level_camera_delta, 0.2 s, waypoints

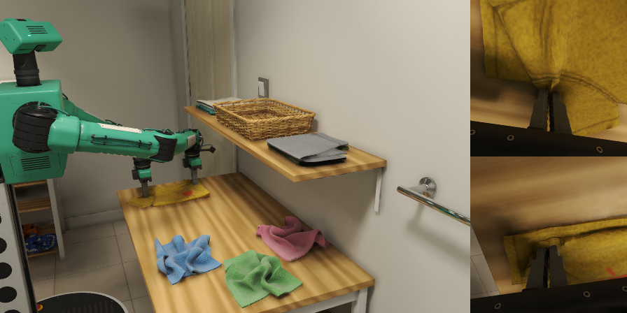R -197 657 1719, 2 100 1, 36 0 -93, 4. L -396 664 1599, 0 100 0, 37 0 -93, 4. Base. Camera 679, -1 30 95, 100 2 0

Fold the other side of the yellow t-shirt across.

R501491497502500495502 L501492498500500500502 B500500500
